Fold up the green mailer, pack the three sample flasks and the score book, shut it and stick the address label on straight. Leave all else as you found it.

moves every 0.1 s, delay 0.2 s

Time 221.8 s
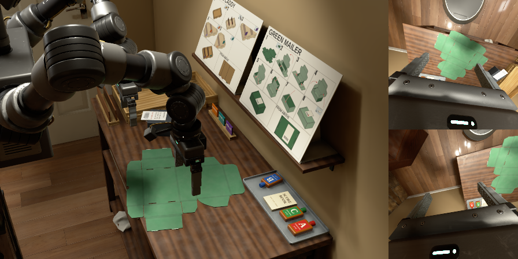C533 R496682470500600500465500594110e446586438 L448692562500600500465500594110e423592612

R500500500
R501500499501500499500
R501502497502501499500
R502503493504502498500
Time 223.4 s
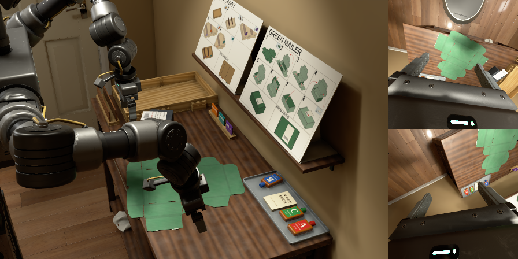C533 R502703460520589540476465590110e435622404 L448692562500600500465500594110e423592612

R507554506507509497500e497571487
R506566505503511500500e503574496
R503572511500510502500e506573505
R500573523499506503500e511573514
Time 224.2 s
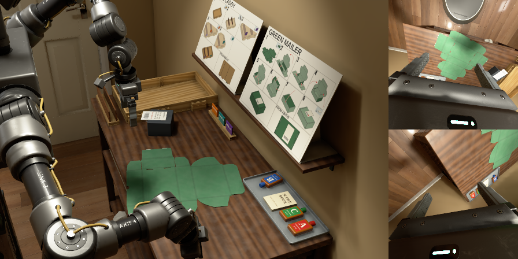C533 R503751476526587543491458590110e440679408 L448692562500600500465500594110e423592612

R491543568493492500500e526547549
R490535570492490498500e527540553
R490525570492489496500e526532554
R490518568492488495500e525524554
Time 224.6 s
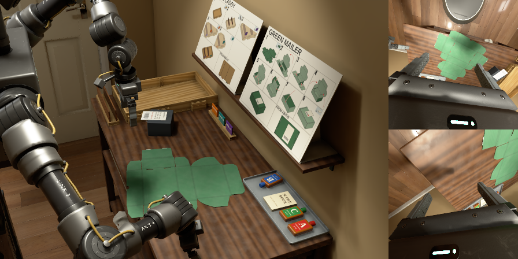C533 R499771507521591536478468592110e450699427 L448692562500600500465500594110e423592612

R491511564492487494500e524518554
R492506560492487493500e522513553
R493501555493487492500e519508549
R494498549494488492500e516504545
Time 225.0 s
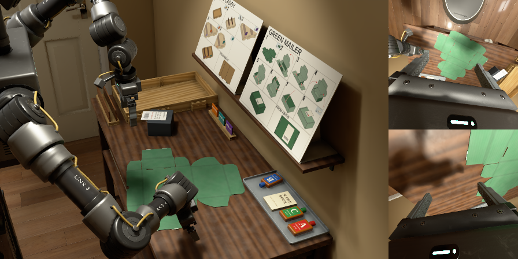C533 R496775533523592530459481589110e460707450 L448692562500600500465500594110e423592612

R495495543494489492500e513502541
R496494537495491492500e511500537
R497494530496492493500e508499530
R497494524497494494500e506498524
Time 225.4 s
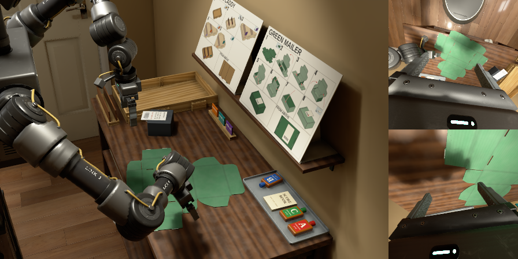C533 R494774550530592527445494583110e466708467 L448693562500600500465500594110e423592612

R498495518497495495500e505498518
R499497511498497497500
R500498505
hold
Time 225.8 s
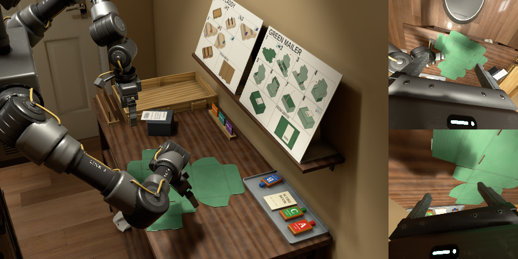C533 R493772556533591525440500580110e468707475 L448693562500600500465500594110e423592612

hold
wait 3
L501500499499498500500
L502500497498495500500
L504500496497492500500
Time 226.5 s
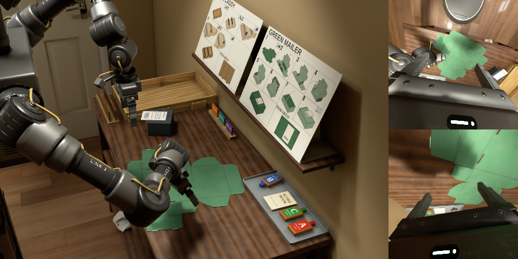C533 R493772556533591525440500580110e468707475 L448692562500600500464500593110e423592612

L507500494495488500500
L509501493494484500500
L511501492492481500500
L513500491491477500500
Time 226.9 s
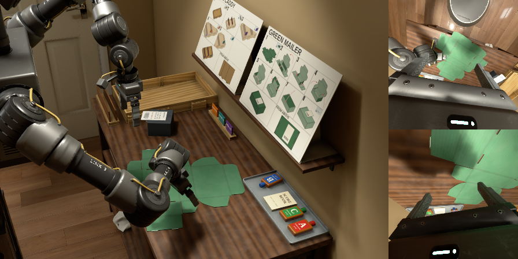C533 R493772556533591525440500580110e468707475 L450693560500600495452505588110e425595615

L515500491490474501500
L517500491489470503500e510522521
L519501492487468504500
L522501494486464506500
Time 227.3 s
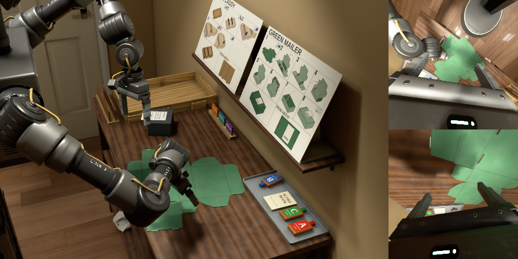C533 R493772556533591525440500580110e468707475 L456693556503598482426514565110e428602622

L525502496486461508500
L527502499485459510500
L529503502484456511500
L530506506484454513500
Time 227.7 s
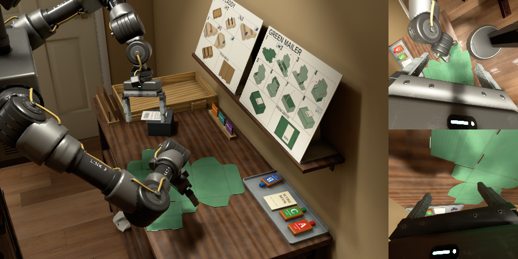C533 R493772556533591525440500580110e468707475 L465693554507594466402513516110e432613632

L531509511483452516500
L533511517482450518500
L533514523482449520500
L532518527482448521500
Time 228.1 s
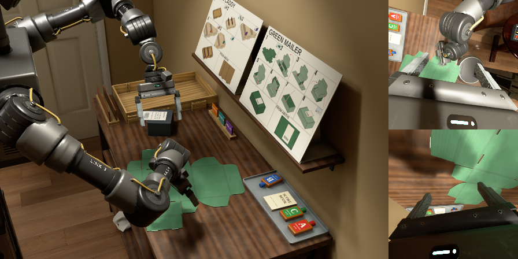C533 R493772556533591525440500580110e468707475 L478696557516587453413489452110e433628643

L530522532481448522500
L528527537481448523500
L525531542481449524500
L521535545481449525500
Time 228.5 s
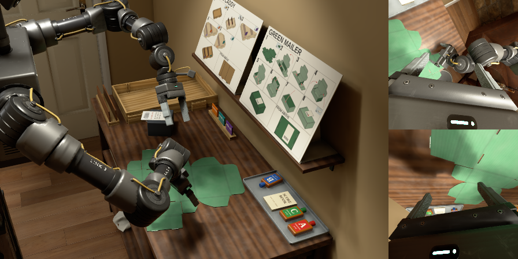C533 R493772556533591525440500580110e468707475 L491704569528580447475452416110e430646653

L517539549482449525500
L513542551482449524500
L508544554483450523500
L502545554484452522500
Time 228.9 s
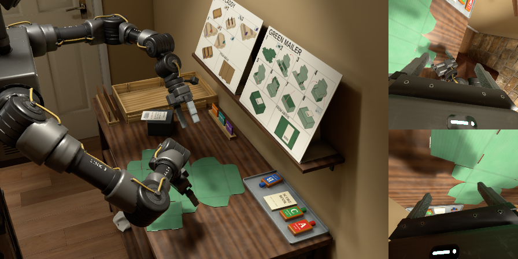C533 R493772556533591525440500580110e468707475 L499719588538578450552438441110e424663662

L497547554485453521500
L492547553486455520500
L489544550487458518500
L486543549488460516500
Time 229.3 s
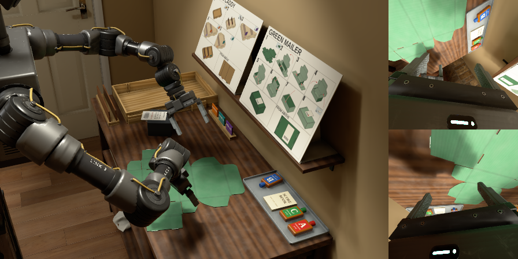C533 R493772556533591525440500580110e468707475 L500738610544581460589454505110e415677668

L483540545490463515500
L481538542491466514500
L480533538493469512500e482514508
L481530533494473510500e485511507
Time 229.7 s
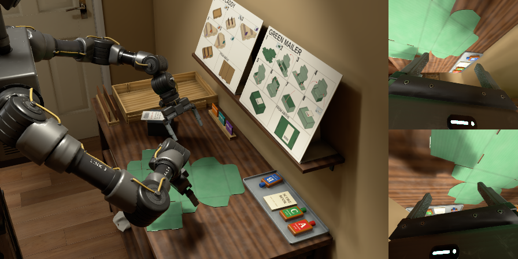C533 R493772556533591525440500580110e468707475 L493755629543585471578480559110e406687672

L482526529495477508500
L484522524496480507500
L486517520498484505500
L489511513498489504500
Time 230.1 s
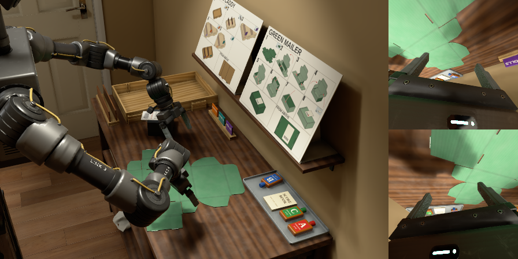C533 R493772556533591525440500580110e468707475 L486767643541589479553496585110e400691674

L492508509499493503500
L497503505500496501500
hold
L500500500500500500500
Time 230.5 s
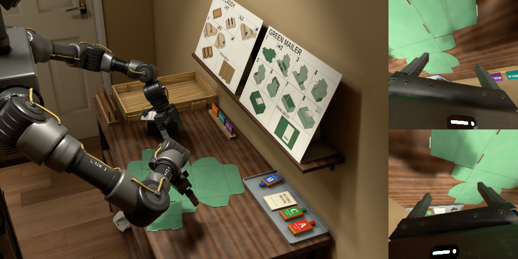C533 R493772556533591525440500580110e468707475 L482772648539591483539500592110e397693675

hold
hold
R500513500500500499460 L500513499500500500460
R500527499500500499460 L500526499500500500460
R499532498500500500460 L499532499500500500460
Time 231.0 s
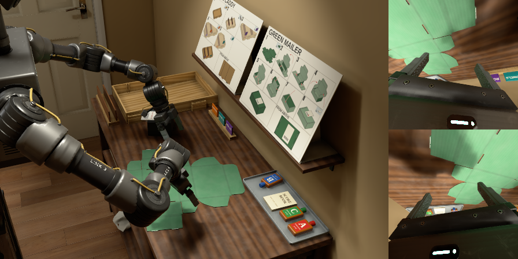C533 R493773557534591525440500580106e467708475 L482773648539591484539500592110e397694674

R500526499501500500460 L501526499500500499460
R500516500500500499460 L499516499500500500460
R500506500500500499460 L499506499500500500460
R499500500500500500460 L500499501500500500460
